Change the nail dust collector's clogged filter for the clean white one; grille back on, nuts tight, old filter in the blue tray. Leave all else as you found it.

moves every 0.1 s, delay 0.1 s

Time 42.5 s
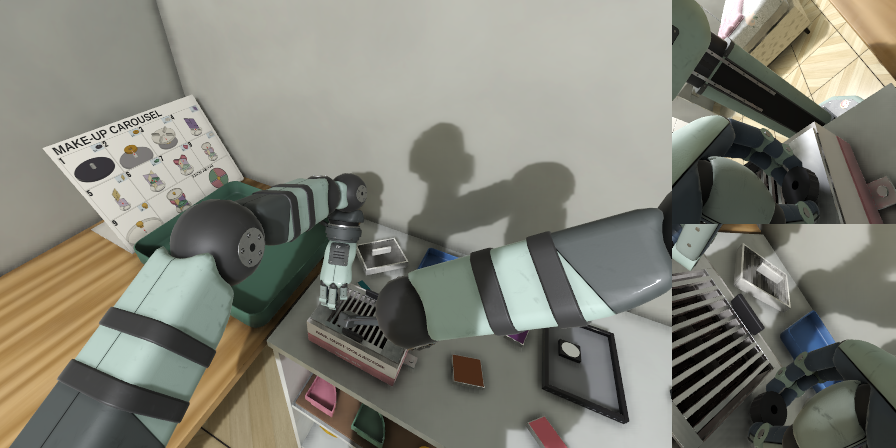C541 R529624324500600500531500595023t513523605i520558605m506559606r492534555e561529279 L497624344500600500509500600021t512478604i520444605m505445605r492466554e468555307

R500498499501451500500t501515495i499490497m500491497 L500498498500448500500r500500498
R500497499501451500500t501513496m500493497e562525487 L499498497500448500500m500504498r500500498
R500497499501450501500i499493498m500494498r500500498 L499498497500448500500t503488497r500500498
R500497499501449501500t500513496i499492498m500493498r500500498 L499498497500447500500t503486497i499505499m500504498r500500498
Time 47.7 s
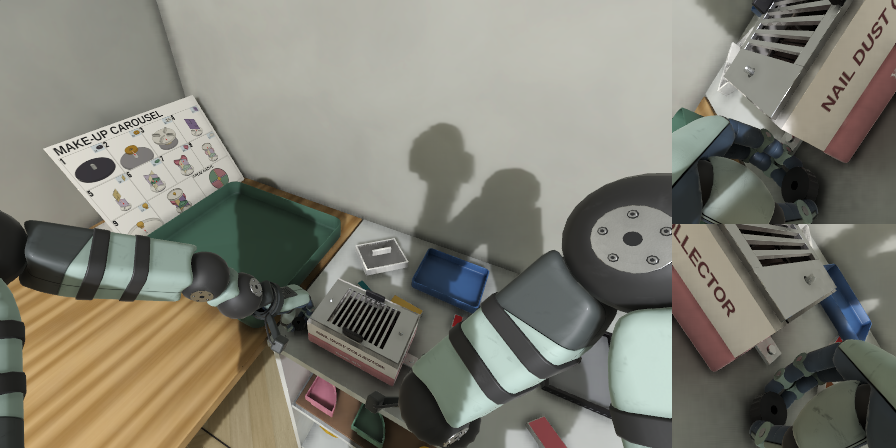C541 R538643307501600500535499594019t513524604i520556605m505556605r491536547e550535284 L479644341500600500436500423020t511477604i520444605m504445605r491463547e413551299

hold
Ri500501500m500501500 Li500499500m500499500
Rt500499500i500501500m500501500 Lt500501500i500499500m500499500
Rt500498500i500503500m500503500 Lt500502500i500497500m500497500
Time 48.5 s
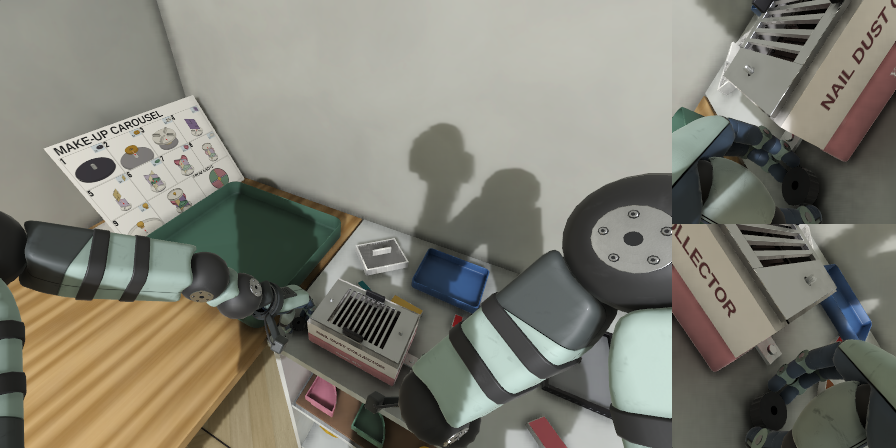C541 R538643307501600500535499594033t513518604i520563605m505563606r491535549e550535284 L479644341500600500436500423033t512483604i520437605m504438605r491465549e413552299

R500492499t500497501i499502500m500502500r500500504 L501491499t500503500i500498500m501497500r500501504
R500482499r500500503 L501481499t500503500r500500503
R501469499t500498500 L500467499i500498500e494485489
R501459498i500501500 L501457498r500500501
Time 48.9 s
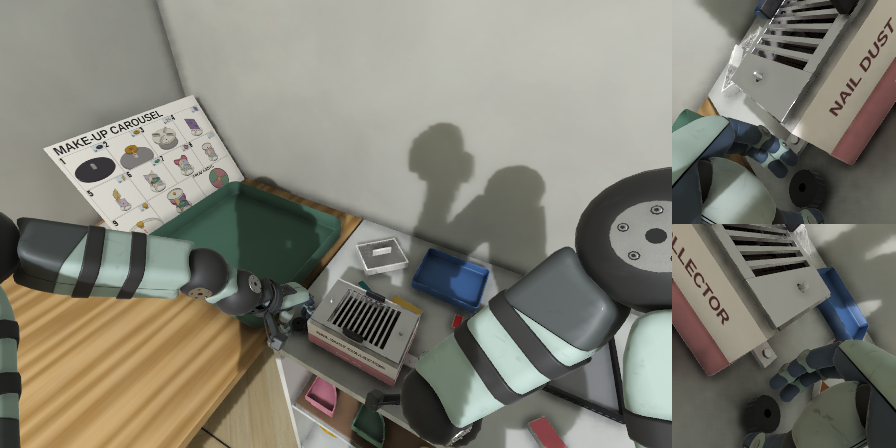C541 R538641306501600500535500594037t513514605i520564605m505564606r491534554e552532282 L479642340500600500436500423037t512485604i520436605m505436605r492466554e413549298

R504456498500499500500 L504456497
R508459499500498500500 L509461497500499500500
R518469501500496500500 L521473496500497500500
R526480501500495501500 L534486493500495501500
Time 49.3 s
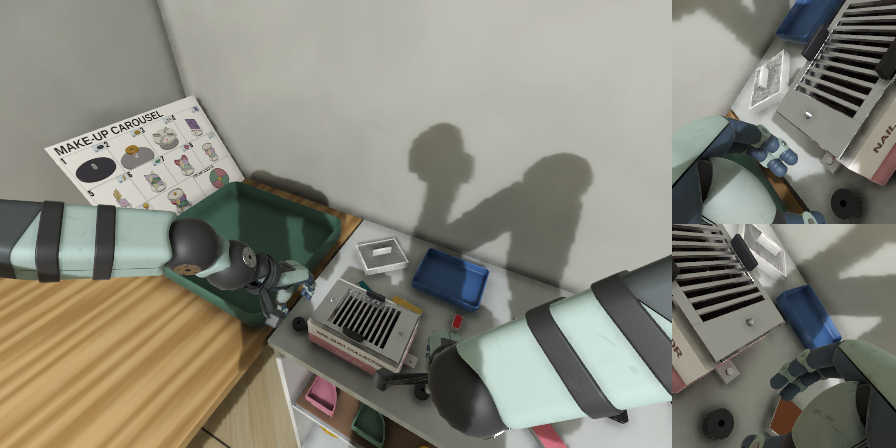C540 R539623307501600501534499594040t513513605i520565605m505565606r492534555e561519269 L481624340500600500436500423040t512487604i520435605m506434605r492466555e412541292

R527490500499495501500e546504484 L546496490500493501500
R522495500500496500500e541510491 L555500488500492500500
R513498500e525510498 L554502488501493500500
R504499499500499500500e510505500 L546502489500493500500
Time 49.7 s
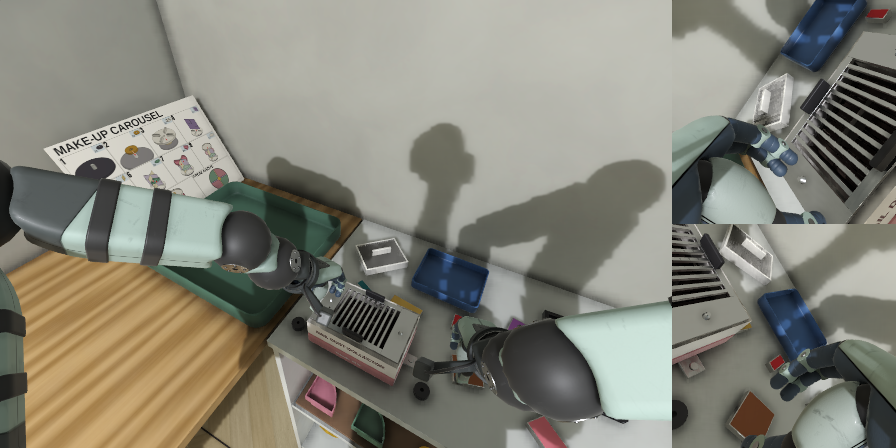C541 R548617307500600500528500596040t513513605i520565605m505565606r492534555e579519261 L495620337500600500442500418040t512487604i520435605m506434605r492466555e429534296

L533501492500495499500
L522501494500496499500
L511500496
hold
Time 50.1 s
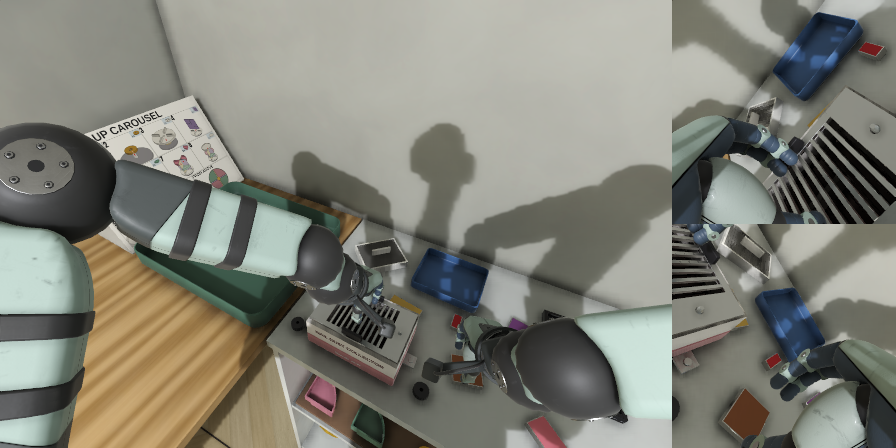C541 R550617307500600500526500596040t513513605i520565605m505565606r492534555e581520261 L514621334500600500450500413040t512487604i520435605m506434605r492466555e446533298

hold
hold
hold
hold
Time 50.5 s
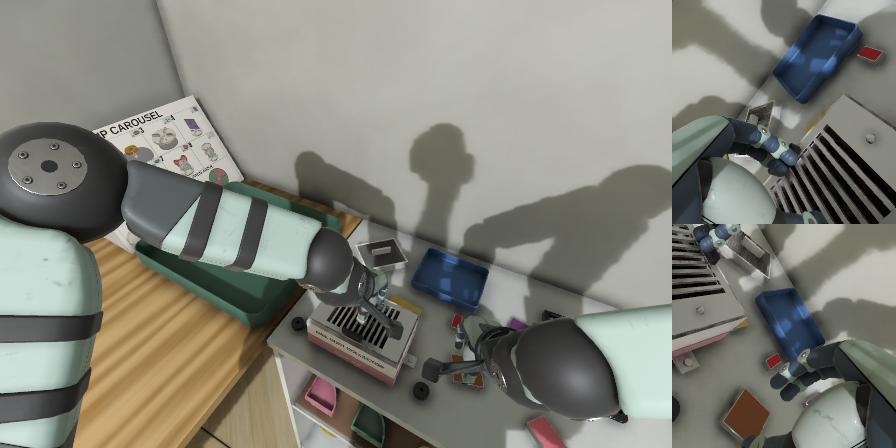C541 R550617307500600500526500596040t513513605i520565605m505565606r492534555e582520261 L515621333500600500450500413040t512487604i520435605m506434605r492466555e448533298

R499499499e502504504 L499499500
Re503504503 L498499500
R499500499
hold
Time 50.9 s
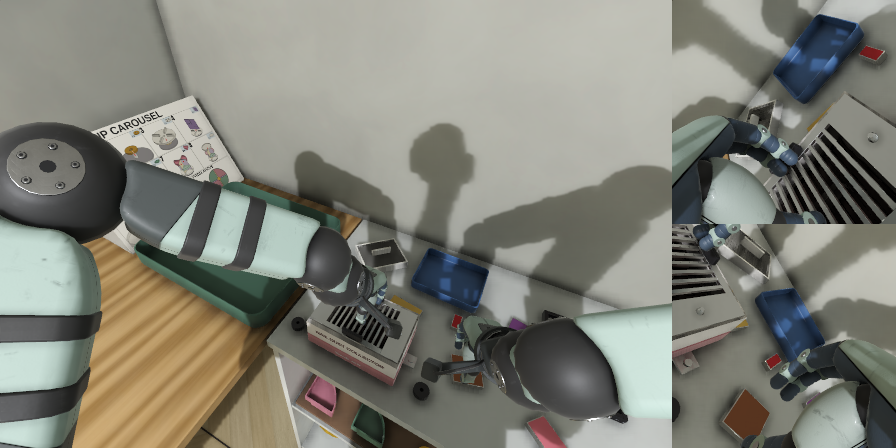C541 R550617307500600500527500596040t513513605i520565605m505565606r492534555e582521261 L514621334500600500450500413040t512487604i520435605m506434605r492466555e447533298

hold
Lt500501500i500498500
Lt500510501i500487499m500493500r500500504
Lt500527497i499471494m499479497r499496520
Lt499536490i498462487m499466492r497464541
Lt500534485i498468485m498467489r496431531
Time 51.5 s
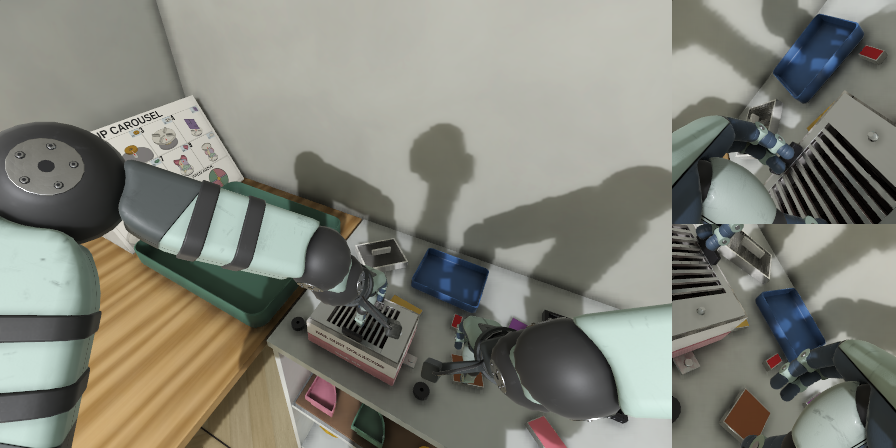C541 R550617307500600500526500596040t513513605i520565605m505565606r492534555e582521261 L514621333500600500450500413050t512492605i520428605m506431605r492467558e447533298

Lm498475488r498428511
Lt501510492m499486492r501453492
Lt501503496r502482491
Li500499500r501494496
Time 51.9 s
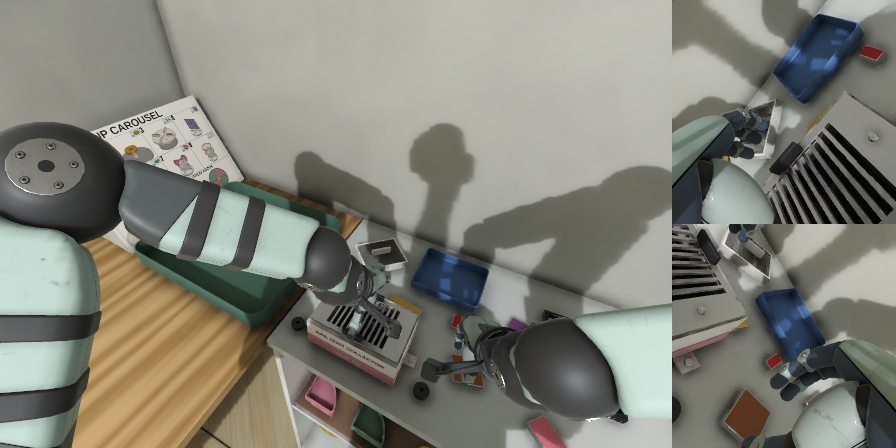C541 R550617307500600500526500596040t513513605i520565605m505565606r492534555e582521261 L514621333500600500450500413081t512530591i518391590m503392592r489395592e447533298

L500503499t500498502i500503503m500504503r500504504
L500510500t500496504i500505504m500505504r500505504
L500516500t500496504i500505504m500505504r500505504
L500517500t500496503i500505504m500505504r500504503
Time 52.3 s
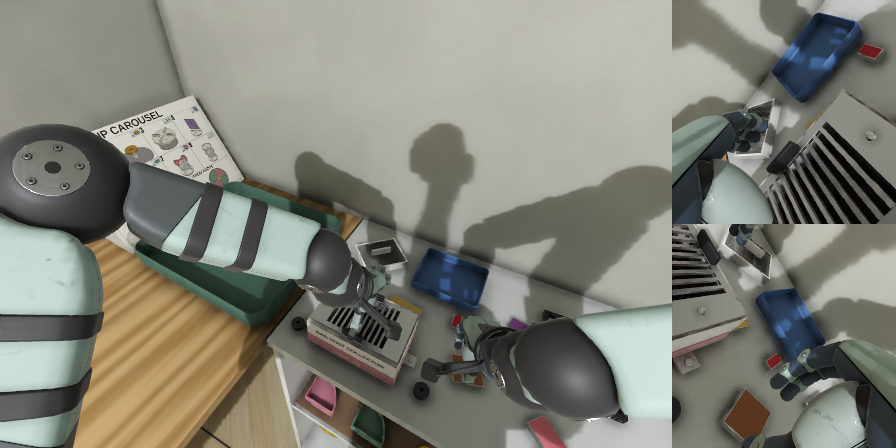C541 R550617307500600500526500596040t513513605i520565605m505565606r492534555e582521261 L514623334500600500450500413081t513529591i518392592m503393593r490393591e448534299

L500513500i500504503
R499499499
L499501499t500498501
Lt500499500i500502501m500501500r500503502
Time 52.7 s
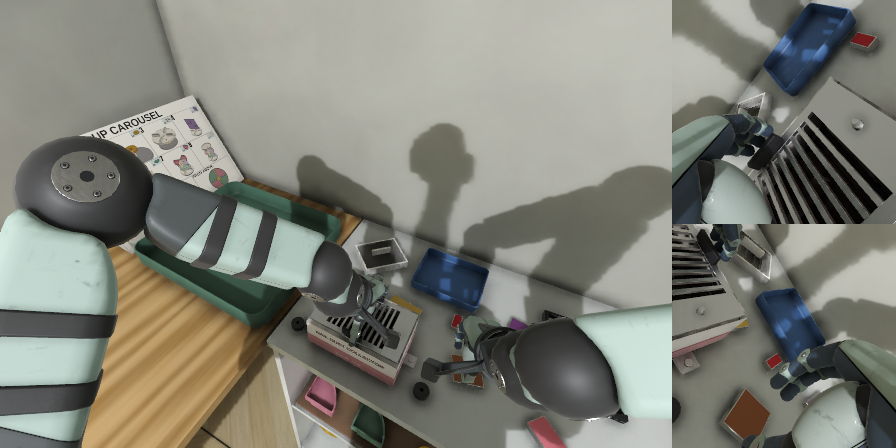C541 R549617307500600500527500596040t513513605i520565605m505565606r492534555e582521261 L515628334500600500450500413081t513525594i518398596m503397597r490397594e449537301

Lt500501499i500500501m500501500r500502501
Lt500498501i500503502m500504503r500505503
Lt500494504i500506504m500507505r500505503
Lt500491506m500509506r500505503
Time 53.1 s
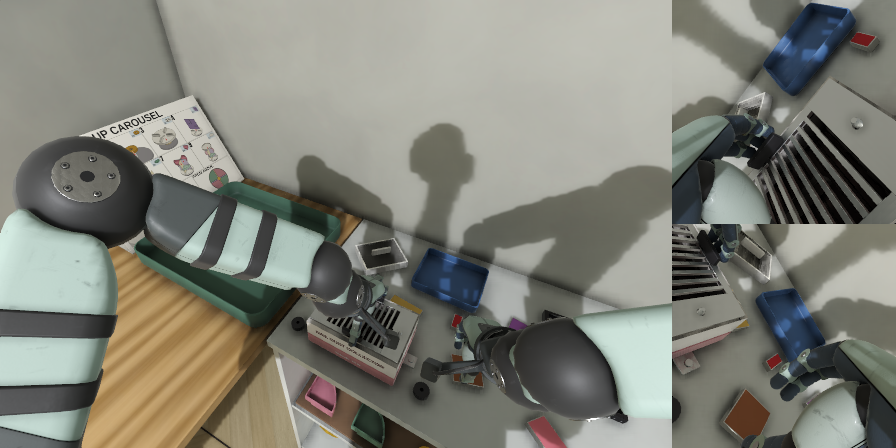C541 R549617307500600500526500596040t513513605i520565605m505565606r492534555e582521261 L515628334500600500450500413081t513525594i518399597m503399598r490400596e449537301

Lt500491506i500505503m500505503r500504503
Lt500496503i500502501m500501500r500505503
Lt500495501i500506502m500503499r500502501
Lt500487504i500511504m500506501r500504501
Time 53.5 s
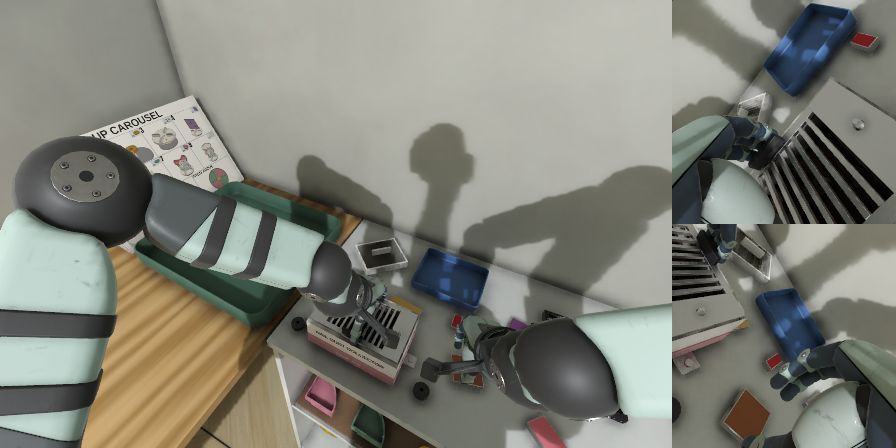C541 R549617307500600500526500596040t513513605i520565605m505565606r492534555e582521261 L515628334500600500450500413081t513520599i518402599m503404602r490404599e449536301

Lt500484505i500512504m500506501r500504501
Lt500484505i500512504m500508502
Lt500481506i500514505m500509503r500503501
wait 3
L499496499
L499491499
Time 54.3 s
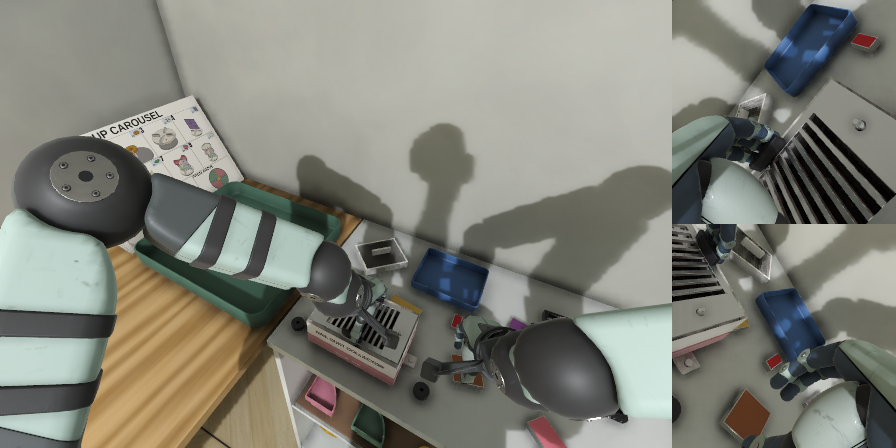C541 R549617307500600500526500596040t513513605i520565605m505565606r492534555e582521261 L515628334501600500450501413081t513519599i518405601m504406603r490405599e449536301

L500485499e496495497
L499481499e494493495
L495475501e490490492
R498500499t500502500i500498500m500498500 L489471505
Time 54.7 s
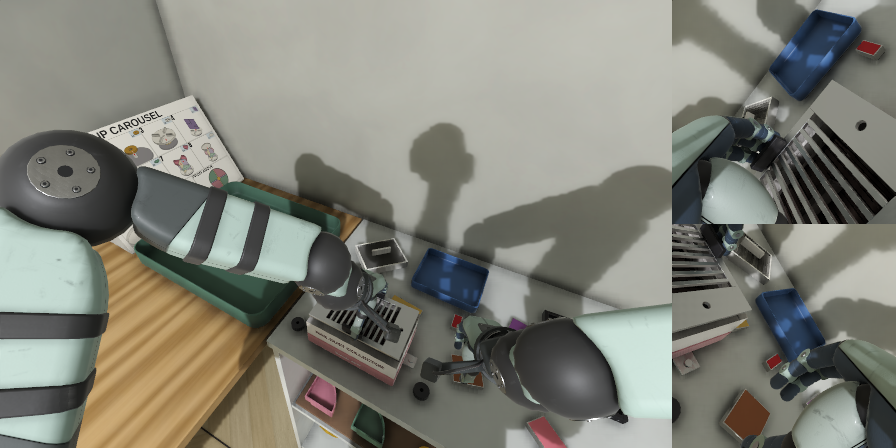C541 R549617307500600500526500596040t513513605i520565605m505565606r492534555e582521261 L514623334500600500450500413081t513519599i518405601m504406603r490406600e447534299

R493500503500501500500t500506500i500495500m500494500 L477475513
R486501508500503500500i500495500 L464484520
R477502516500505499500t500505500i500495500m500494500 L453491526
R470503522500506499500t500505500i500495500m500494500 L447493530
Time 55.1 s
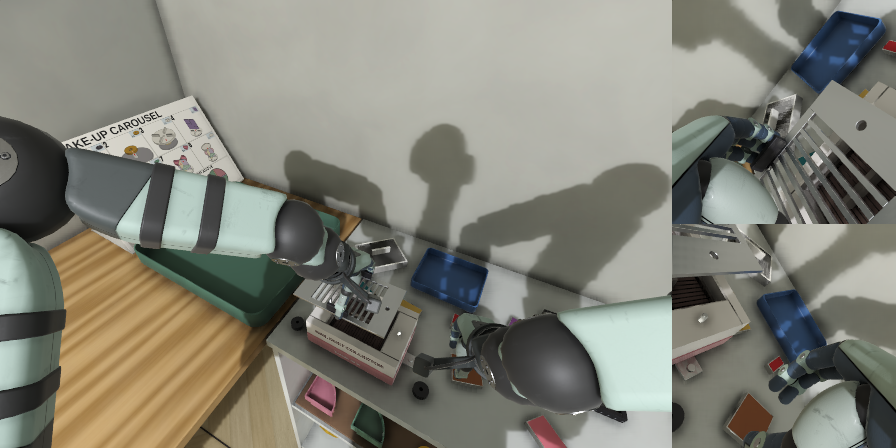C540 R547617309500600500528500596031t513517605i520561605m505561606r492534555e578521264 L505613339500600500450500413081t513519599i518405601m504406603r490406600e437531296

R462504527500507500500t500505500i500495500 L444493532
R458504529501508500500t500502500i500499500m500498500 L446493530t498481505i499512504e461512493
R457504530501509500500t500507498i500496499m500496498r500500499 L452493526e469512494
R458504530501509500500t500501500i500499500m500499500r500500501 L458494523e477510495
